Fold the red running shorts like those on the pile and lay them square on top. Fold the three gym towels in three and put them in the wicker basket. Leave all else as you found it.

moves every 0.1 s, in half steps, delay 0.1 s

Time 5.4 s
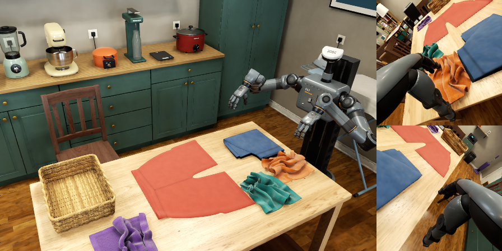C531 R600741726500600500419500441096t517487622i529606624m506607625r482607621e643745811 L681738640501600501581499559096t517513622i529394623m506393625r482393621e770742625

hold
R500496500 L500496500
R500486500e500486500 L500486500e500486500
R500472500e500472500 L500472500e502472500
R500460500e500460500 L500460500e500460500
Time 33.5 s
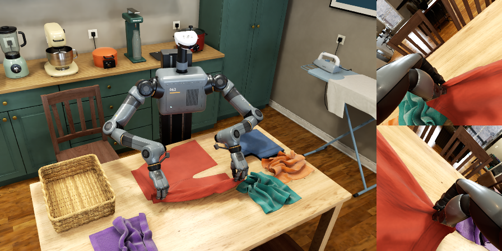C531 R480764536500600500547500412001t516535624i524551625m506552626r487549621e406728621 L571756558500600500454500589000t518464624i524448625m506449624r487452621e608723656

R490482519 L483464535
R490482519 L481466536
R488482521 L480468538
R488482521 L478470540
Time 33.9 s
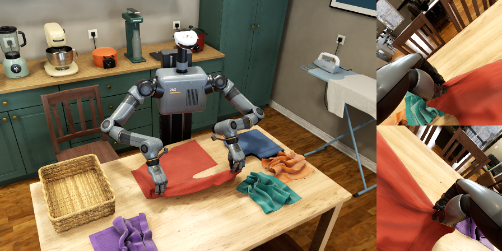C531 R478760540500600500547500412001t516535624i524551625m506553626r487549621e402727623 L567748566500600500454500589000t518464624i524448625m506449624r487452621e609722658

R488484521 L478472540
R488488523 L478476540
R488488523 L478478542
R488488523 L478480542e506498505
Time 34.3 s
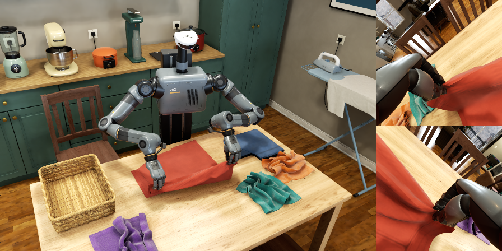C531 R475757545500600500547500412001t516535624i524551625m506553626r487549621e399726626 L563742574500600500454500589000t518464624i524448625m506449624r487452621e610723660

R490490521 L480484538
R490494517 L483488533
R493496513 L488492525
R495498510 L490494517
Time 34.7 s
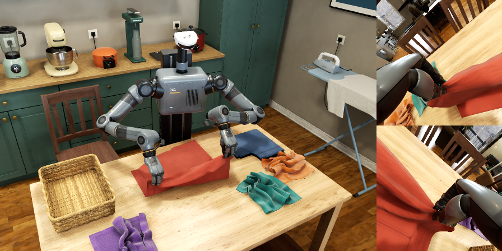C531 R473755549500600500547500412001t516535624i524551625m506553626r487549621e396725629 L559738582500600500454500589000t518464624i524448625m506449624r487452621e611723661

R498498504
hold
L500500500
hold
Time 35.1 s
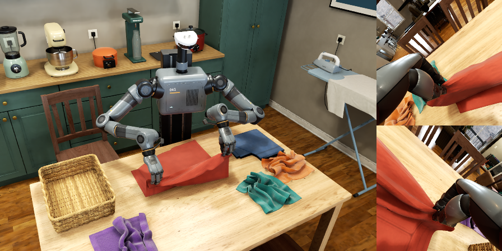C531 R472755550500600500547500412001t516535624i524551625m506553626r487549621e395725630 L557738584500600500454500589000t518464624i524448625m506449624r487452621e610723661

hold
hold
hold
hold
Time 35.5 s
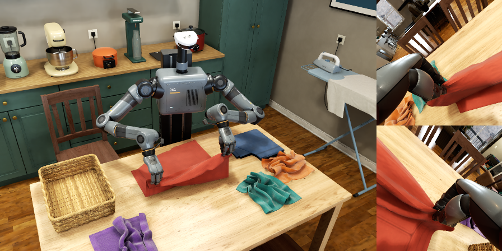C531 R472755550500600500547500412001t516535624i524551625m506553626r487549621e395725630 L557738585500600500454500589000t518464624i524448625m506449624r487452621e610723661

hold
hold
hold
R500500498 L500500496 B499500500
R501500494 L503500494 B497500500
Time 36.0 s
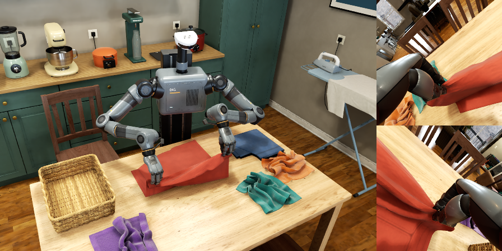C531 R473755550500600500547500412001t516535624i524551625m506553626r487549621e395725630 L557738584500600500454500589000t518464624i524448625m506449624r487452621e610723661

R501498492 L503498492 B495500500
R503498492 L503498492 B494500500
R503498488 L503498488 B494500500
R503500484 L503500484 B493500500
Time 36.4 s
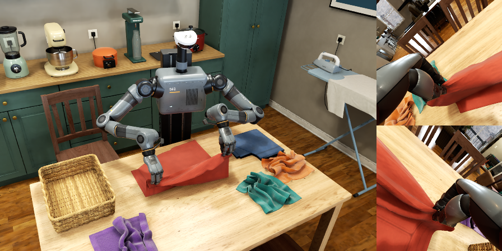C531 R473755550500600500547500412001t516535624i524551625m506553626r487549621e395725631 L557738585500600500454500589000t518464624i524448625m506449624r487452621e610723662

R504500482 L504500482 B491500500
R504500482 L504500482 B490500500
R504498482 L504498482 B489500500
R506498478 L506498478 B488500500
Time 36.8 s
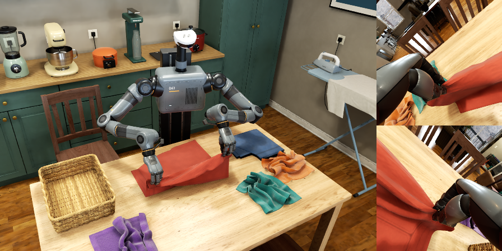C531 R472755550499600500547500412001t516535624i524551625m506553626r487549621e396725632 L557738584500600500454500589000t518464624i524448625m506449624r487452621e608723664

R506500474 L506500474 B487500500
R504500474 L506498474 B487500501
R504500474 L506498474 B486500501
R507498472 L507498472 B485500500
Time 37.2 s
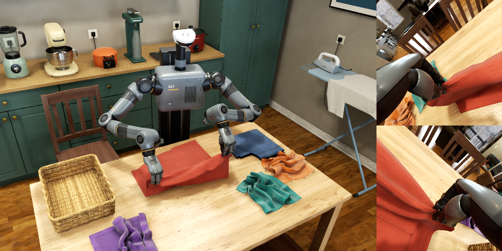C531 R472755550500600500547500412001t516535624i524551625m506553626r487549621e398725633 L558738584500600500454500589000t518464624i524448625m506449624r487452621e606722666

R507498471 L507500472 B484500500
R507498471 L507500471 B484500500
R507500469 L507498469 B484500500
R507500469 L507498469 B483500500
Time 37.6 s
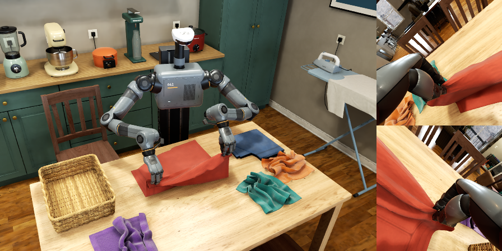C531 R473755550500600500547500412001t516535624i524551625m506553626r487549621e400725635 L557738584500600500454500589000t518464624i524448625m506449624r487452621e603721670

R507500469 L509500469e498488484 B483500500
R507498469 L509500469 B483500500
R507498469 L509498469 B483500500
R507498467500502500500 L507498467 B482500500
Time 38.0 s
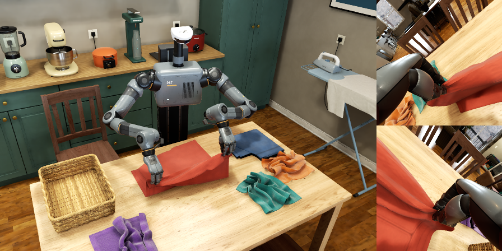C531 R473755550500600500547500412001t516535624i524551625m506553626r487549621e402724638 L558738585500600501454500589000t518464624i524448625m506449624r487452621e601719673

R507498467 L507500469 B483500500
R507500471 L507498469 B483500500
R507500471 L507498469 B483500501
R507500469 L507498471 B484500500
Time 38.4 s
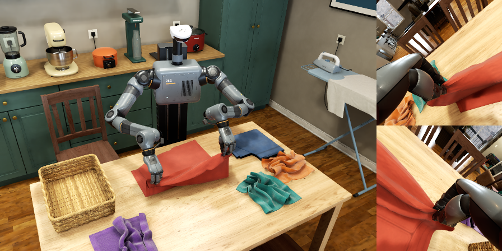C531 R472755551500600501546501411001t516535624i524551625m506553626r487549621e405723641 L557738585500600501454499589000t518464624i524448625m506449624r487452621e597718676

R507498471 L509500473 B485500500
R507498471 L509500471 B485500500
R507500472 L507500472 B485500500
R506500476 L504498476 B486500500
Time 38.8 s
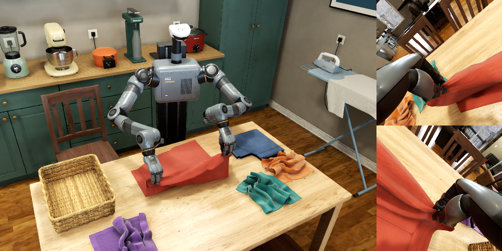C531 R473755550500600500546501411001t516535624i524551625m506553626r487549621e409721643 L558738585500600501454499589000t518464624i524448625m506449624r487452621e594717680

R504498476 L504498476 B487500500
R504498476 L506500476 B488500500
R506498478 L506500478 B489500500
R504500482 L506498480 B490500500
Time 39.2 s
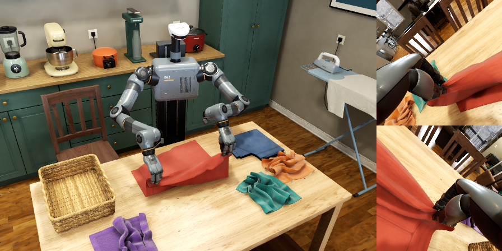C531 R473755551500600500547501412001t516535624i524551625m506553626r487549621e411719646 L558738585500600500454500589000t518464624i524448625m506449624r487452621e591715682

R503498484 L503498484 B491500500
R501500486 L503500486 B492500500
R503500486 L503500488 B493500500
R503500488 L503500490 B494500500
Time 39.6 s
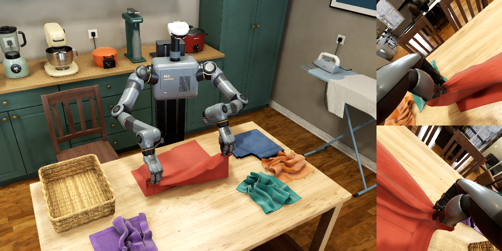C531 R472755551500600500546500411001t516535624i524551625m506553626r487549621e414718647 L558738585500600500454500589000t518464624i524448625m506449624r487452621e588714684

R503500492 L503500492 B495500500
R501500494 L501498494
L500498496 B498500500
hold
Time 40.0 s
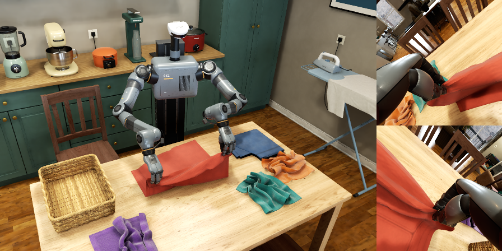C531 R473755551500600500546500411001t516535624i524551625m506553626r487549621e415717648 L557737585500600500454500589000t518464624i524448625m506449624r487452621e587714685

hold
hold
hold
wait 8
R498498504 L495498508
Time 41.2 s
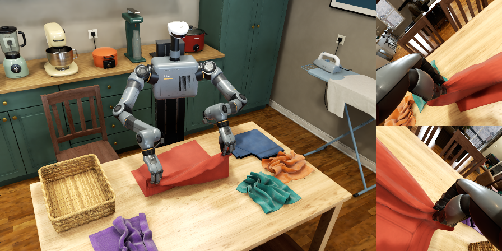C531 R473755551500600500546500411001t516535624i524551625m506553626r487549621e415717648 L558738585500600500454500589000t518464624i524448625m506449624r487452621e587714685

R495496508 L491496515
R493496513498500500500 L486496525498500500500
R490494517 L483496533
R486496521498500498500 L478496540498500498500
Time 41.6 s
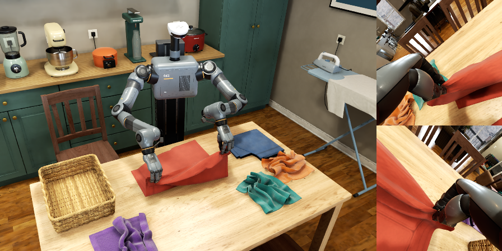C531 R471755553500600500546500411001t516535624i524551625m506553626r487549621e413718649 L555737589500600499454501589000t518464624i524448625m506449624r487452621e588715687

R484494523496500498500 L473496548498500498500
R482498524 L471498552498500498500
R485498527498500498500 L471500552498500498500
R485498527496500498500 L473500550496500498500
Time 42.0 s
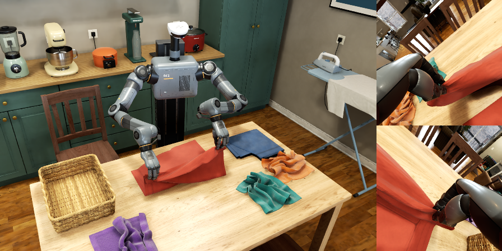C531 R468754558501600497546497411001t516535624i524551625m506553626r487549621e407720653 L550737599501600497454503589000t518464624i524448625m506449624r487452621e589718691

R485500527494500497500 L473502550494500497500e510510521
R485502529494500497500 L473504552496500498500
R485504529494500495500 L473506552496500498500
R485504529494498495500 L473508552494500497500
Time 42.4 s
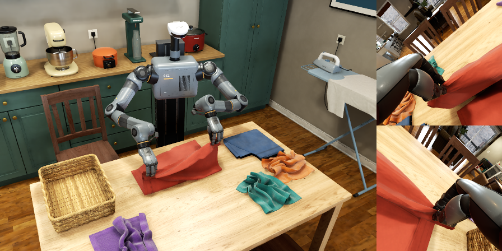C531 R465754564503600493546493412001t516535624i524551625m506553626r487549621e401723659 L544737610503600494454507588000t518464624i524448625m506449624r487452621e591721696

R483506529494498497500 L473510552494500497500
R485506529494500497500 L473512550494500497500
R485506527494500497500 L473514550494500495500
R485508527494500497500 L475514548494500495500
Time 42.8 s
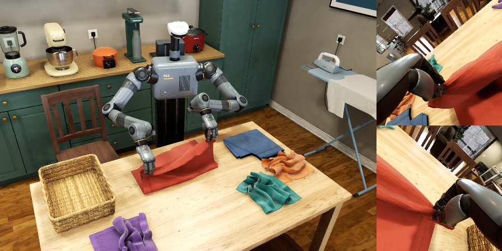C531 R462755570506599489546487412001t516535624i524551625m506553626r487549621e395725666 L538740621505599488454513588000t518464624i524448625m506449624r487452621e592725701

R485510527494500495500 L475516548494500495500e502510516
R485512527492500495500 L475522548494500495500e502510516
R485514527492500495500 L473526548494500497500e498512518
R486516525492500497500 L476528546492500497500
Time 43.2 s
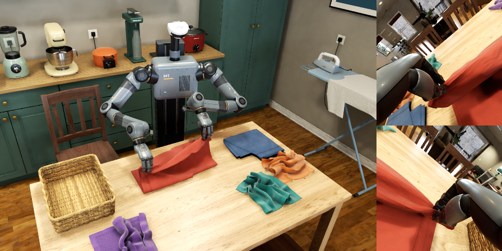C531 R459757575509598483546481413001t516535624i524551625m506553626r487549621e390728674 L533744631509598484454519587000t518464624i524448625m506449624r487452621e592728704

R488516525492500497500 L476530546492500495500
R488518525492500495500 L478532544492500495500
R488518523492500495500 L478534540492500497500
R488520521492500495500 L478538538494500495500
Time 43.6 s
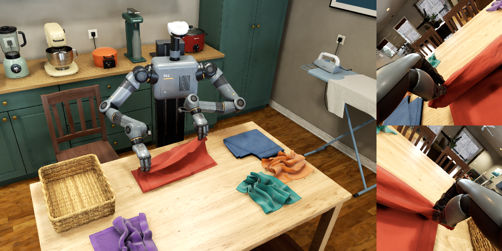C531 R456761580512597478545475414000t516535624i524551625m506553626r487549621e387730682 L528750640511597477455525586000t518464624i524448625m506449624r487452621e591731709

R490522521492500497500 L481540536494500495500e495512514
R490526519492500497500 L483544535492500495500e497510514
R490526517492500495500 L485548533492500495500e495512516
R490526517492500495500 L485548529494500497500t503465483e492514517
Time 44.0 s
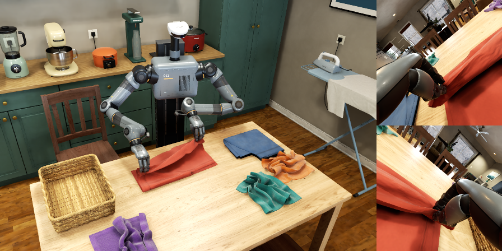C531 R454766584514595472544469416000t516535624i524551625m506553626r487549621e385733690 L524759648515595472456532584000t518464624i524448625m506449624r487452621e590734712

R493528515494500497500 L486548525494500497500e493512515
R495526512496500498500 L490544517494500497500
R497522508496500498500 L495538514496500498500
R498516504 L497530508
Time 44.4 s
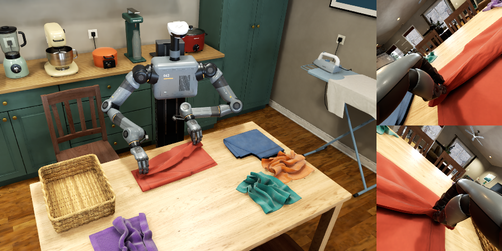C531 R453771587517593468543464417000t515535624i524551625m506553626r487549621e386736697 L522769652517593468456536582000t518464624i524448625m506449624r487452621e588737716

R498510502498500500500 L497520506498500500500
R498506502498500500500 L498510504
L500504502
R500500500
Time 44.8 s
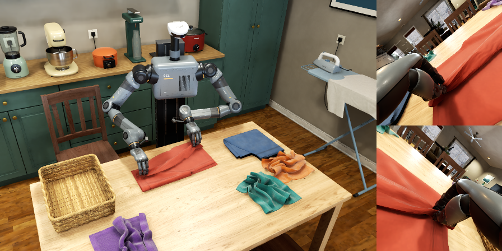C531 R453773587517593467543463418000t515535624i524551625m506553626r487549621e387737699 L521773653517593467456537582000t518464624i524448625m506449624r487452621e588738717

hold
Rt506536483i498479490 Li498523489m500508495
R500498500504500502500t504524490i499491495m500497496r499507501 L500500500504500500500t502478491i499511496m500500498r499492502
R498498500506500503500t502497498i501512500m500510498r498520501 L500500500506500503500t499504499i501489500m500482501r498479502
R498498500508500503500t501478500i502524500m500523500r497531501 L500500500508500505500t498523500i502475500m500471501r497468501
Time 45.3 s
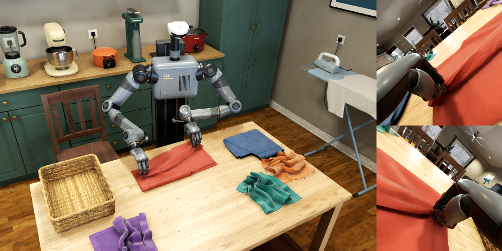C531 R453773587516593468544464417001t516536624i524553625m506555626r487553622e387737698 L521773653517593468456536583000t518463624i524447626m506447624r487448622e588738717

R500498500508500505500t501473500i503530500m500525499r498522500 L500500500508500505500t498528500i502475499m500475500r498478499
R502498500508500505500t500479500i502520499r499510498 L500500500508500503500t499522500i502482498r499490498
R500500500508500505500t500492500m500508499r500505498 L500500500508500503500t500508500i501491499r500495499
R500498500508500505500t500499500i500501500 L500500500508500505500t500501500i500496500
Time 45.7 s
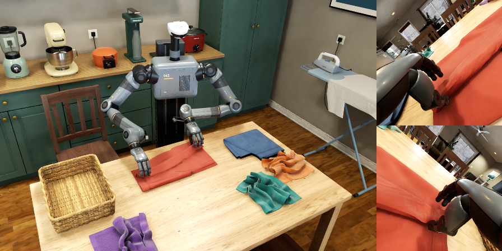C531 R453773588514596474545470416052t517512623i527581625m506580624r485578622e385735695 L521773654514595474455530584051t516488623i526422625m506419624r485422621e588738718

R500498500508500503500 L500500500508500505500
R500498500508500503500 L500500500508500505500
R498500500508500505500 L500500500508500505500e505496494
R500498500508500505500 L500500500508500505500
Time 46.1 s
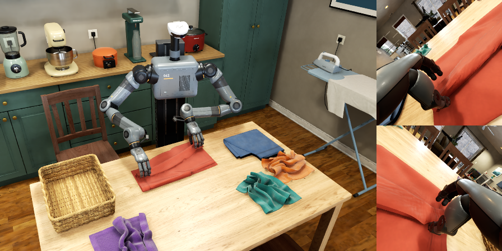C531 R452773588511597479545476414053t517512623i527581625m506581624r484581621e385733692 L521773654511597479454523586053t516488623i527419625m506419624r484419621e588738718

R500498500508500505500 L500500500508500503500
R500498500508500505500 L500502500508500503500
R500498500508500503500 L500500500508500505500
R500500500508500503500 L500500500508500505500
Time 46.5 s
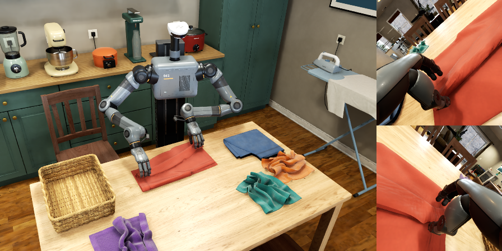C531 R452773588508599485546483413053t517512623i527581625m506581624r484581621e384732689 L521774654508599485454517587053t516488623i527419625m506419624r484419621e588737717

R500500502510500505500 L500500500508500505500
R500498500508500505500 L500500500508500505500
R500498500508500505500 L500502500508500503500
hold
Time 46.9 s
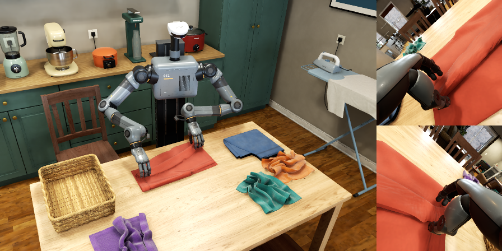C531 R452773588505599490547489412053t517512623i527581625m506581624r484581621e384730686 L521774654505599490453511588053t516488623i527419625m506419624r484419621e589737718

hold
hold
hold
R504496500502500500500 L500496496502500502500
R508492501504500502500 L501492488504500502500
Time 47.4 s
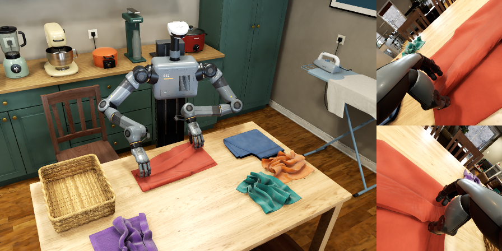C531 R452772588504600492547491412053t517512623i527581625m506581624r484581621e384730685 L520774654504600492453509588053t516488623i527419625m506419624r484419621e588737718

R516490499508500503500 L502490480508500505500
R522488500510500505500 L500490474510500505500
R526488504511500507500 L499490468511502507500
R529490507513500507500 L495492465513500507500
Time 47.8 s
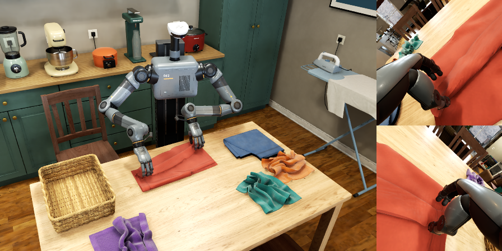C531 R456770589501600498547498412053t517512623i527581625m506581624r484581621e386729681 L520772650501600498453502588053t516488623i527419625m506419624r484419621e588737715

R535496511513500507500 L493498465513500507500e487496469
R537502515515500507500 L489504465515500507500
R537508515515500507500 L489510467515500507500
R531514513513500507500 L489516471513500507500
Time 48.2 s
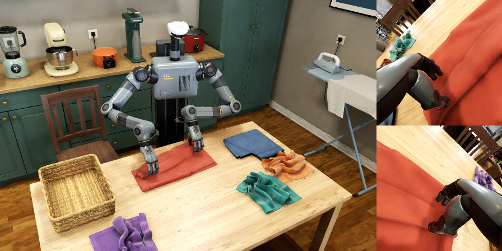C531 R463770592495599509547510412053t517512623i527581625m506581624r484581621e391729675 L518772642495599509454489588053t516488623i527419625m506419624r484419621e585737709

R519518510510500505500 L494520483510500505500
R507518507506500503500 L497518494
R502516504 L498516502500500502500
R500514502 L498512504
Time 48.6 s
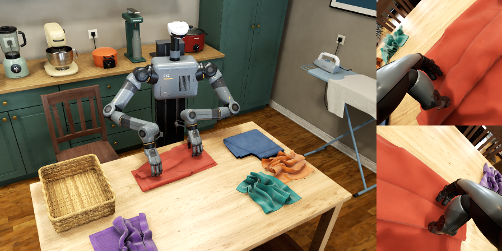C531 R466774594492598515546517413053t517512623i527581625m506581624r484581621e395730671 L517776639492598515454483587053t516488623i527419625m506419624r484419621e582738707

L500508502
R500504500
hold
hold
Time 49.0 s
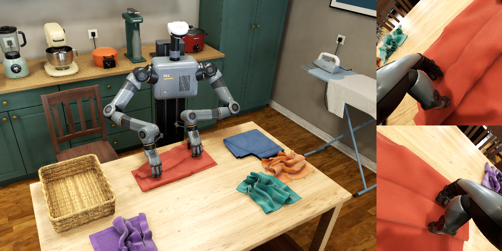C531 R466775594492599515546517413053t517512623i527581625m506581624r484581621e395731672 L517777640492599515454483587053t516488623i527419625m506419624r484419621e582738708

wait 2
R498500504 L500500504
R495500508 L495500510
R493500511 L493500515
R490502517 L490500519
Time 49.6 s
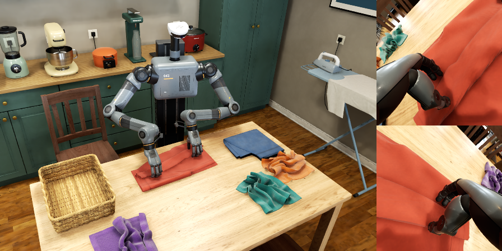C531 R466775595492599515546517413053t517512623i527581625m506581624r484581621e395731672 L516777641492599515454483587053t516488623i527419625m506419624r484419621e582738708

R488502523 L488502523
R488500525 L485502527i500501500
R485502527 L485500529
R485502529 L483500529
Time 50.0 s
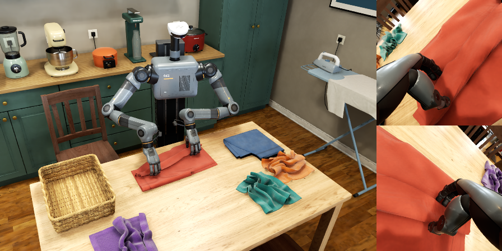C531 R463776599492599515546517413053t517512623i527581625m506581624r484581621e391731676 L514778645492599515454483587053t516488623i527418625m506419624r484419621e581740710

R485500529e478490520 L483500529
R483500529 L485500529
R483500531 L485500527
R485500531 L485502527e498504502
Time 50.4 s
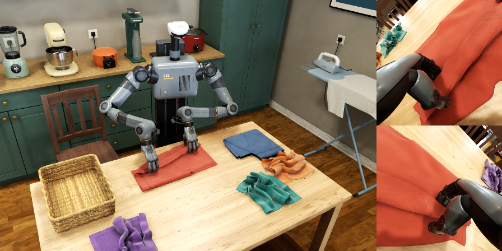C531 R461776604492599515546517413053t517512623i527581625m506581624r484581621e387729681 L511777651492599515454483587053t516488623i527419625m506419624r484419621e580741712

R487500527 L488500523
R488502521 L490500519i500501499
R491500515i500499499 L493500515
R495500512 L495500510
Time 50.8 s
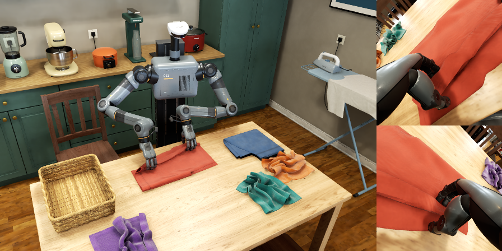C531 R457776611492599515546517413053t517512623i527581625m506581624r484582621e383728686 L508777656492599515454483587053t516488623i527419625m506419624r484419621e580742713

R497500508
hold
Rr500499500 Li500499501
Ri500500501
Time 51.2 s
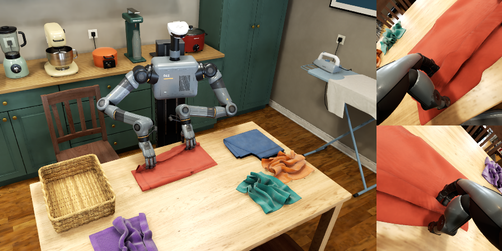C531 R456776612492599515546517413052t517512623i527580624m506581624r484582621e382728687 L507777658492599515454483587052t516488623i527419624m506419624r484419621e579742713

hold
hold
R498498504 L497498506
R495496508 L495496510
R493496515 L493496515
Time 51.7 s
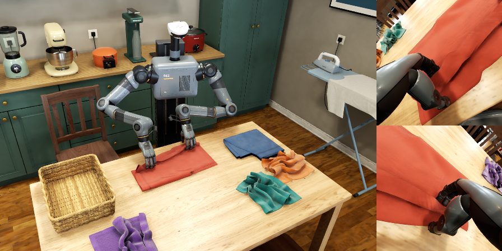C531 R456775613492599515546517413052t517512623i527581625m506581624r484581621e382728687 L507777658492599515454483587053t516488623i527419625m506419624r484419621e579743713

R490494519 L490494519
R488496525 L488494523504500500500
R485498529 L488496525506502503500
R483500531 L486498525506502503500
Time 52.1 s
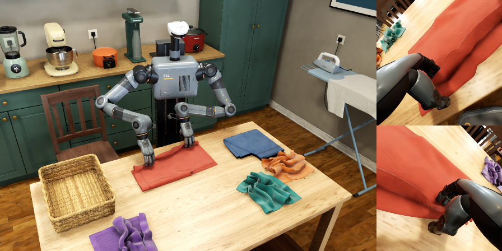C531 R454775618492599515546517413052t517512623i527580625m506581624r484581621e379726691 L505776662492598517454481587053t516488623i527419625m506419624r484419621e578744714

R485500531 L485498527506502503500
R485500531 L485498527506502505500
R483500531 L488500525506502505500
R483500531 L488500523506502503500e496502502
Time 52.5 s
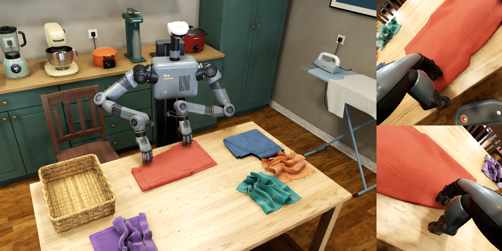C531 R451775623492599515546517413052t517512623i527580625m506581624r484581621e375724697 L502776668490597520456477587053t516488623i527419625m506419624r484419621e576745716

R483500531 L488500521506502503500
R485500527 L490500519506502503500
R488498523 L492500517
R490500517 L495500512504500500500
